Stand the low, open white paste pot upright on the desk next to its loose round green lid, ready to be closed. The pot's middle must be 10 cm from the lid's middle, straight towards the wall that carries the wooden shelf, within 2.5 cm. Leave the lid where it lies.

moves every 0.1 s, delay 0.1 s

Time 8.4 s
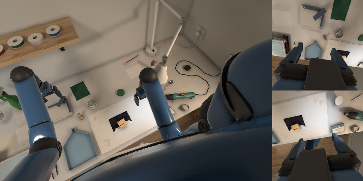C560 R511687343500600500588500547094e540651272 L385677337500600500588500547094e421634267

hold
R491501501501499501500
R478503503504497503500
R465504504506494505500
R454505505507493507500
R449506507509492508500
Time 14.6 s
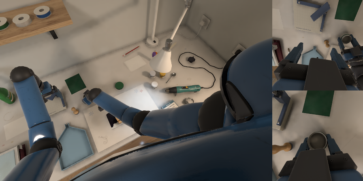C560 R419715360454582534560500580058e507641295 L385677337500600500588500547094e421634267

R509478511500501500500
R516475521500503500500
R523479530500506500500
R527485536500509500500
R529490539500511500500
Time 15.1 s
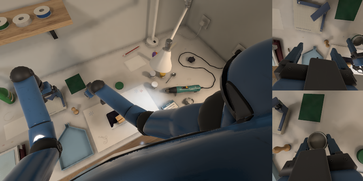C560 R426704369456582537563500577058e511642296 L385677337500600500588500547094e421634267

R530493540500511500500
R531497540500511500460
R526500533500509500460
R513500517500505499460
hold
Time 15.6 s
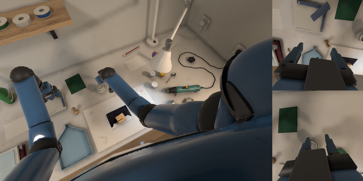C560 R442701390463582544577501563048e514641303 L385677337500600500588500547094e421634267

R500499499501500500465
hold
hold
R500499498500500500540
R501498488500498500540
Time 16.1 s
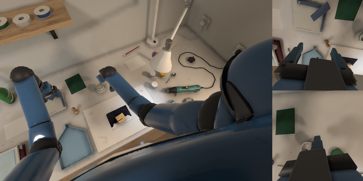C560 R443701391464582545578500562000e514640304 L385677337500600500588500547094e421634267

R502498476500497500540
R502498466500496500540
R501499461500495500540
R500504471500496500540
R497508485500497500540
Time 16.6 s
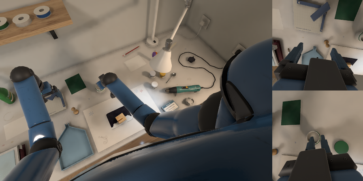C560 R443700377462582543574500567030e520646293 L385677337500600500588500547094e421634267

R497506495499498500540
R499502499499499500535
hold
R500500500
hold
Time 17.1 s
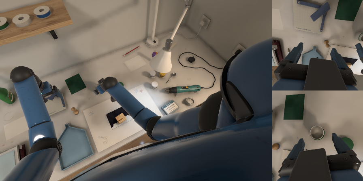C560 R443702373460582541572500569094e521646291 L385678337500600500588500547094e421634267

R499501501
R495511505
R491520510
R489522511
R490520510
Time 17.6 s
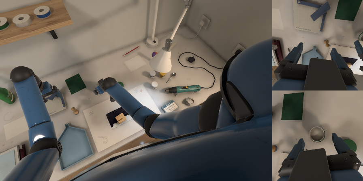C560 R441706375460582541572500569094e518645295 L385677337500600500588500547094e421634267

R493515507
R496510505
R498504502
hold
hold
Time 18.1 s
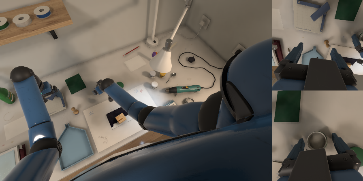C560 R437715379460582541572500569094e512641300 L385677337500600500588500547094e421634267

R500500500
hold
R500499500500500500460
R500499500500500500460
R500500500500500500460
hold
R500500500500500500460
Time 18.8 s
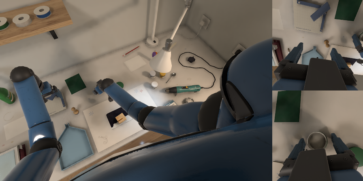C560 R437715380460582541572500569081e512641301 L385677337500600500588500547094e421634267

R500500500500500500460
R500500499500500500490
R500500499500500500490
R500498500500500500490
R501491501
R502482503
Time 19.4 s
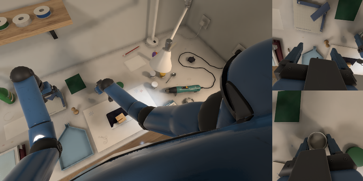C560 R437715379460582541572500569059e512641300 L385677337500600500588500547094e421634267

R508475510500503500500
R514472519500506500500
R520477530500507500500
R524485537500508500500
R526494539500509500500
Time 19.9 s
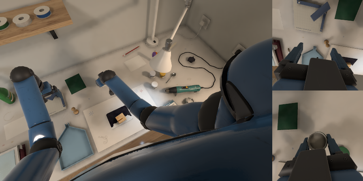C560 R443703388463582544577500564059e515642302 L385677337500600500588500547094e421634267

R526500538501509500500
R522505532501507500500
R517509524500505500500
R511510514
R505509506
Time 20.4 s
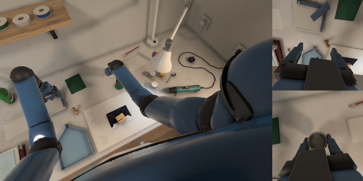C560 R455704407470582549585500552059e514636312 L385677337500600500588500547094e421634267

R502506502
hold
hold
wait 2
R500507500
R500515500
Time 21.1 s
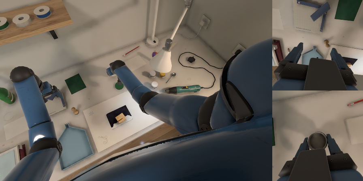C560 R457707409470582549585500552059e514635315 L385677337500600500588500547094e421634267

R500515500
R500513500
R500510500
R500507499
R500503499
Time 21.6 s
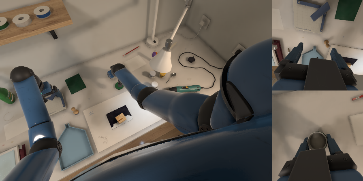C560 R457714409470582549585500552059e512632318 L385677337500600500588500547094e421634267

hold
hold
R501501499500500500535
hold
hold
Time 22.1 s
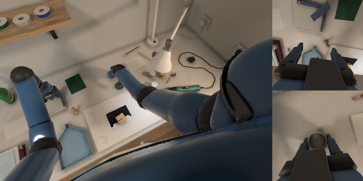C560 R456715409470582549585500552059e512632319 L385677337500600500588500547094e421634267

hold
hold
hold
hold
hold
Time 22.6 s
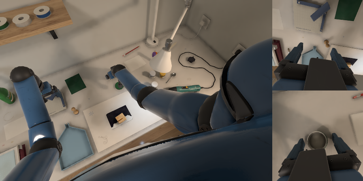C560 R457715409470582549585500552094e512632318 L385677337500600500588500547094e421634267

R501495498
R503487495
R506478490
R509469484
R511462481
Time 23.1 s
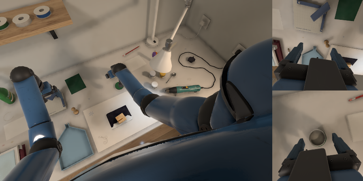C560 R459708405470582549585500552094e515637312 L385678337500600500588500547094e421634267

R512460481
R510466484
R507476489
R504486494
R501494497
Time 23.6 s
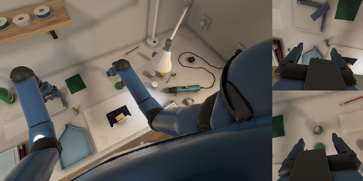C560 R464690397470582549585500552094e523644300 L385677337500600500588500547094e421634267

hold
hold
hold
hold
hold
